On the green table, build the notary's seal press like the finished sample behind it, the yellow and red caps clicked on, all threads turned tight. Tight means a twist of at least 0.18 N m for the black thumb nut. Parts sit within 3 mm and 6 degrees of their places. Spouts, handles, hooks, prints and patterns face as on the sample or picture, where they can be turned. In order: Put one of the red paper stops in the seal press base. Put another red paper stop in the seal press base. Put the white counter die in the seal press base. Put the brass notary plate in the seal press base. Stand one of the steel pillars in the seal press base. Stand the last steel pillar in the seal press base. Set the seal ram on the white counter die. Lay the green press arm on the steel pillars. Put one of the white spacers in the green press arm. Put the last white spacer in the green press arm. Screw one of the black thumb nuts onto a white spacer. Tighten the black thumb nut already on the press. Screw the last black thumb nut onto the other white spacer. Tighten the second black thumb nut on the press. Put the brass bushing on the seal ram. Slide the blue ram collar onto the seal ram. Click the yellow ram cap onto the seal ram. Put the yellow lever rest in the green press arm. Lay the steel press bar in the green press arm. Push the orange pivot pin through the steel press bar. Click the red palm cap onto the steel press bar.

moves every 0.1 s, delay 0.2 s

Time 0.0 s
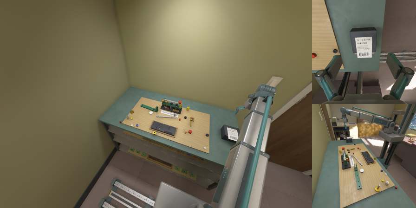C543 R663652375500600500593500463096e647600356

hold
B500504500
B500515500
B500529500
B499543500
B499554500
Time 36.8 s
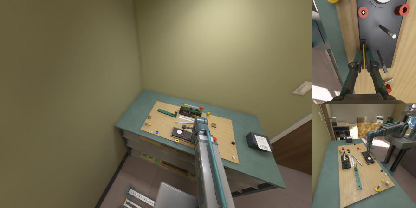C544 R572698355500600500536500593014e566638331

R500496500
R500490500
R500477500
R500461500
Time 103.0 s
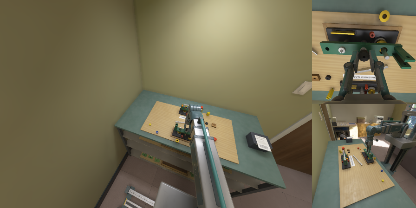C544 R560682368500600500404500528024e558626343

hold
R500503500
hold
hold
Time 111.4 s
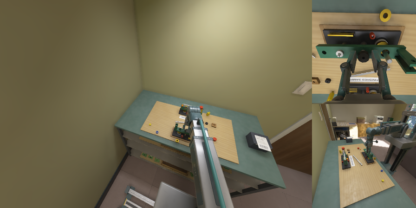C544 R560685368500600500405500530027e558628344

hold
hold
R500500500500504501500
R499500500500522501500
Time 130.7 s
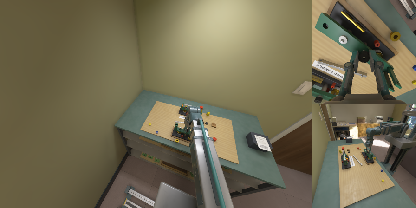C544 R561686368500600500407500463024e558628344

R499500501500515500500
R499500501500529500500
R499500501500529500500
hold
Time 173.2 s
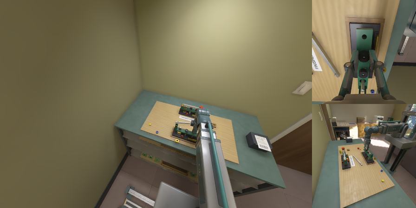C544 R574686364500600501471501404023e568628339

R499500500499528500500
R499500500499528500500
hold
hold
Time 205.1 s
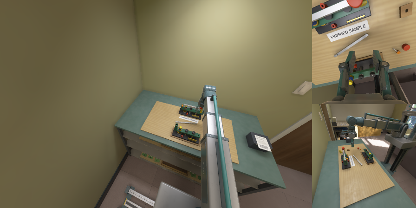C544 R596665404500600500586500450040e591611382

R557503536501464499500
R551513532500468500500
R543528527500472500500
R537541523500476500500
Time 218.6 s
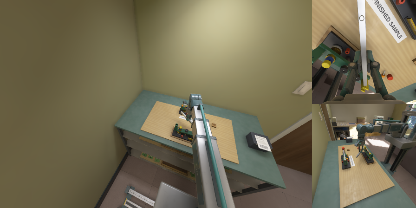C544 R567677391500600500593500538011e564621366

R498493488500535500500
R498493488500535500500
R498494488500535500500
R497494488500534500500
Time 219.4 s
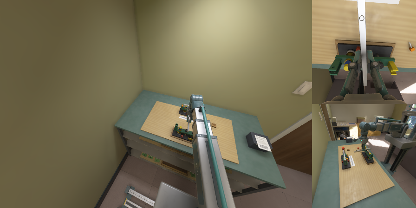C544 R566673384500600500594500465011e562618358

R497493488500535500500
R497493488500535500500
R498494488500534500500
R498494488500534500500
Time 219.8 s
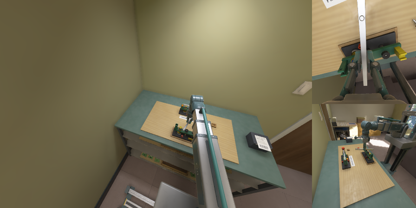C544 R565671380500600500575500434011e561616355

R498494488500534500500
R497494488500535500500
R497495488500535500500
R497496488500535500500
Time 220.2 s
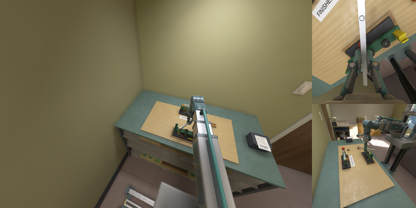C544 R564670376500600500546500411011e561615351

R497497488500534500500
R497498488500534500500
R497499488500534500500
R498500488500533500500
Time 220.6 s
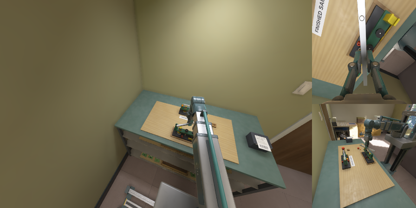C544 R563669373500600500510500401011e560614347

R498502489500531500500
R498506492500524500500
R499509495500517500500
R499508497
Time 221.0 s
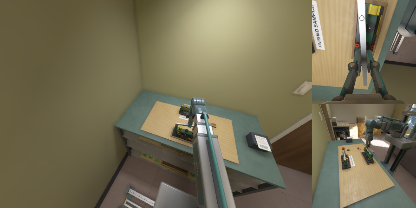C544 R562669369500600500476500403011e559615344

hold
hold
hold
hold
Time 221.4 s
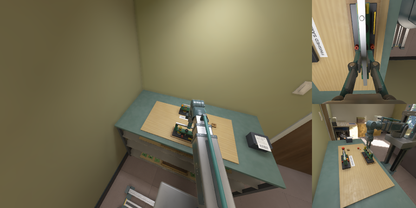C544 R562672368500600500465500406011e559617343

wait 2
R500502500
R500505499501501500500
R500508499
R500509499
R500510500
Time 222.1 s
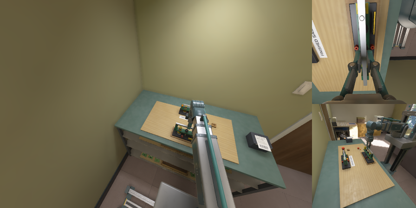C544 R562673368500600500464500407011e559618343

R500510500
R500510500
R500509500
hold
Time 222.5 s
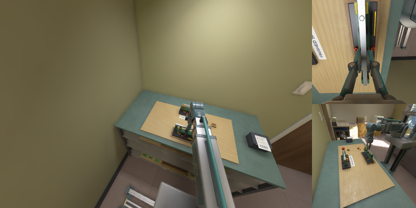C544 R562676368500600500464500407011e559621343

hold
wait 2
R500501500500500500510
hold
hold
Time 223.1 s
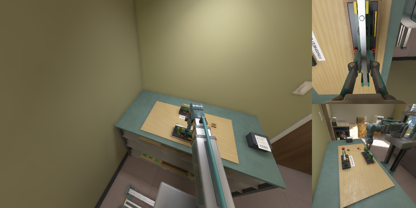C544 R562678368500600500464500407011e559622343

R500500500
hold
hold
R500496500
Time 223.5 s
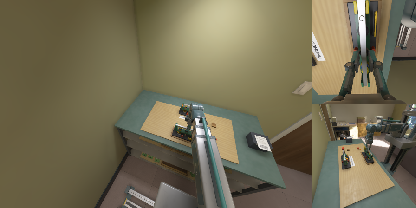C544 R562678368500600501464500407021e559622343

R500490500
R502482500500498500500
R504474499500494500500
R511473497499486500500
R518478495499476500500
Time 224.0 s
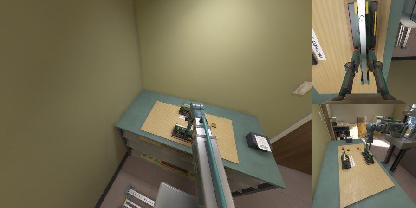C544 R562675368500600501465501406021e560619343

R526485494500466500500
R532490493500459500500
R536494492500454500500
R537496491500452500500
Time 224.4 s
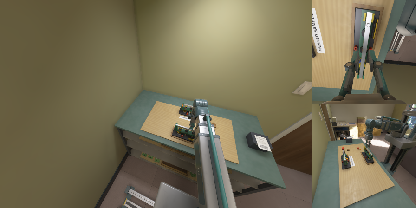C544 R568668367500600500490500401021e565614342

R538499491500451500500
R538499491500450500500
R538501491500450499500
R537502491500450499500
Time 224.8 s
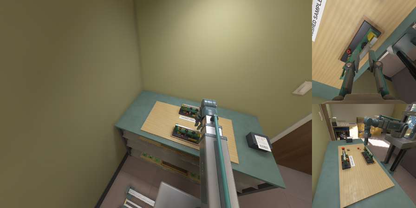C544 R579667364499600500539501408021e575613339

R537507491500451499500
R536514491500452499500
R535524492500454499500
R533533492500457500500
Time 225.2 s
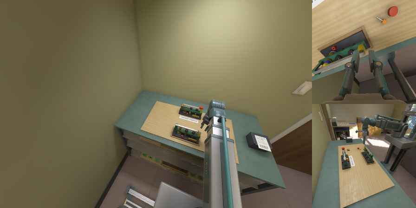C544 R591668361499600500580501440021e584614337

R531540493500459500500
R530543493500460500500
R529544493500461499500
R528543493500463499500
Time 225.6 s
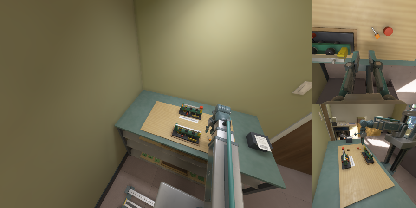C544 R601678359499600500598501483021e592623336

R524537494500469499500
R518528495500476499500
R511518497500484500500
hold
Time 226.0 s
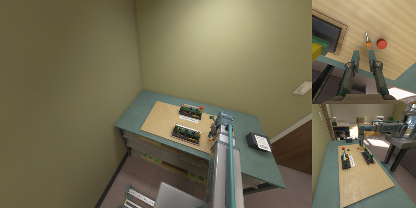C544 R610691357500600500598500520021e599633335

hold
R501501500
hold
hold
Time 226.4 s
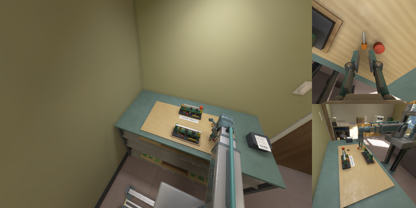C544 R612694357500600500595500530021e600635334

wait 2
R500505500
R500512500
R500520499
R500526499
R500524499
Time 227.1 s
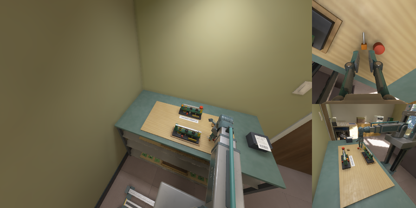C544 R612696357500600500595500530021e600637335

R500519500
R500512500
hold
R500502500500500499500
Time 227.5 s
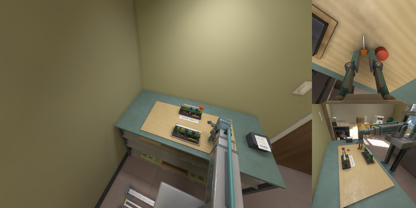C544 R612703356500600500595500530021e600643334

R500501500500500499479
hold
R500500500
hold
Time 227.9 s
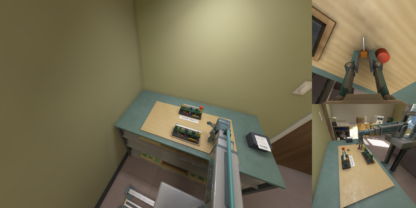C544 R612704356500600500595500530021e600643334

hold
hold
hold
hold
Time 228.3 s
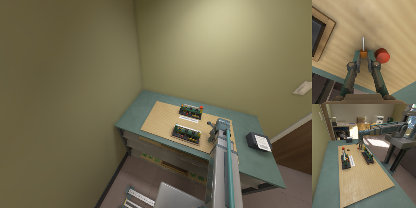C544 R612704356501600500595500530014e600643334

R499494500
R498486500500501500500
R492472501500502500500
R485459501500504500500
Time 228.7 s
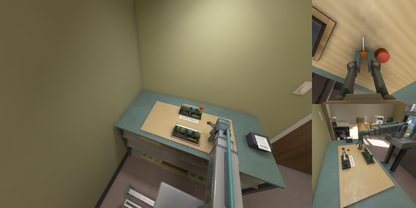C544 R612703356501600500595500530014e599642334

R474449502500506500500
R467443502500508500500
R461441502500510501500
R458441502500511501500
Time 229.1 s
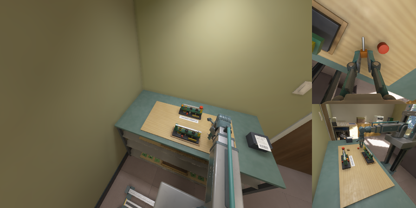C544 R605689357501600500597499525014e594631334

R453447503500512501500
R448456503500513500500
R441471504500514500500
R434483504500516501500
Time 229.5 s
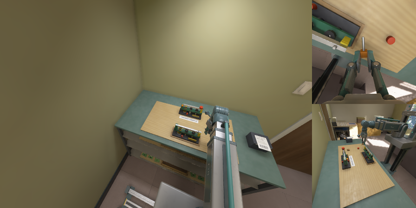C544 R592672358501600500599499513014e583617334

R430494505500517501500
R427500505500518501500
R427503505500518501500
R427505504500518501500
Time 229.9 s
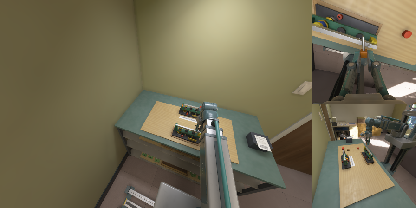C544 R571668359501600500600499495014e566614335

R427506504500518501500
R430508504500517501500
R439514504500515501500
R451521503500512501500
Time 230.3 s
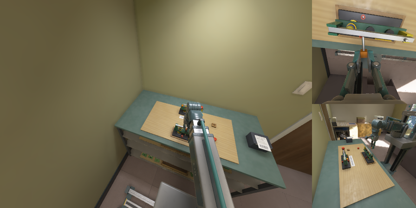C544 R548669360501600500597499476014e548615335

R466524502500509501500
R478522501
R488514501
hold
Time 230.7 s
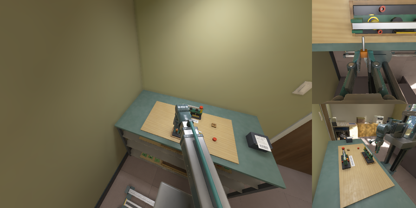C544 R536676361500600499594500466014e538620336

hold
R499501500
hold
hold
hold
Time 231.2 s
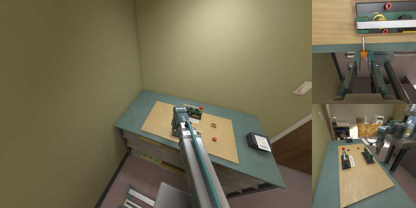C544 R534678361500600500594500465014e537622336

R501500502
R501500504
R502500507
R502500508
R503500508
R503500508
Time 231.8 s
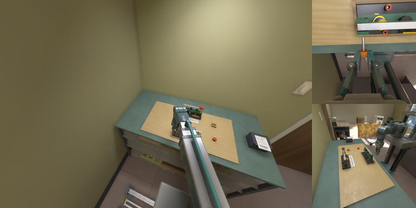C544 R534678362500600500594500465014e537622338

R503500508
R503500507
R502500506
hold
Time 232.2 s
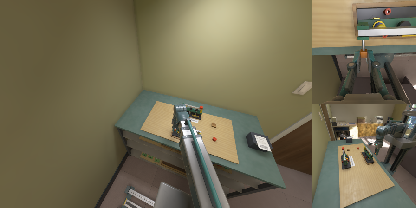C544 R535678365500600499594500465014e538622340

R501500502501500499500
hold
hold
hold
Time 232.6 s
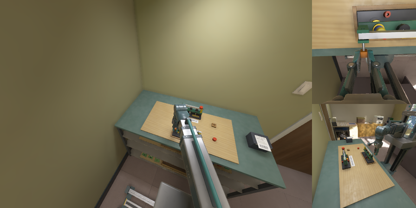C544 R536678365500600499594500465014e538622341

R502500505
R503500508
R504500511
R505500512
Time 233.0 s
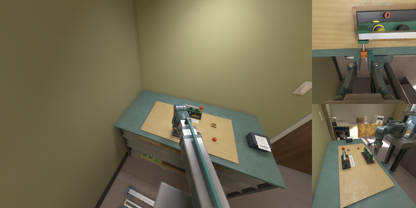C544 R536678366500600500594500465014e538622341

R505500512
R504500511
R503500508
hold
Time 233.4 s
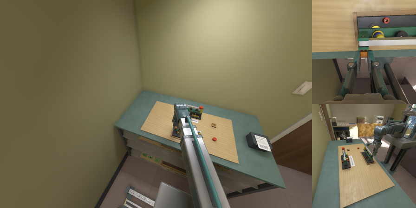C544 R537678369500600500594500465014e539622345

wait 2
R500500501
R500500501500500500511
R500500500
hold
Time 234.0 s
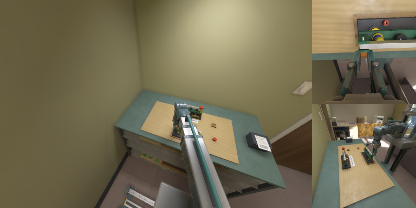C544 R538678370500600500594500465014e539622346

hold
R500499499
R500494500
R501487500500500500523
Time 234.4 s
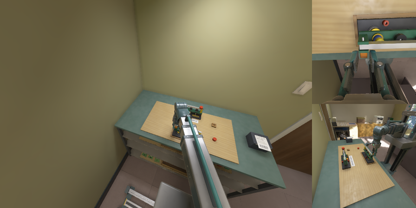C544 R538678370500600500594500465025e539622345

R505478499
R513473498
R529476496
R544482494
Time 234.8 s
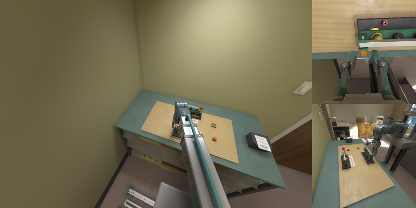C544 R538674370500600500594500465047e540618345

R559490492
R567494491
R572496490
R574497490
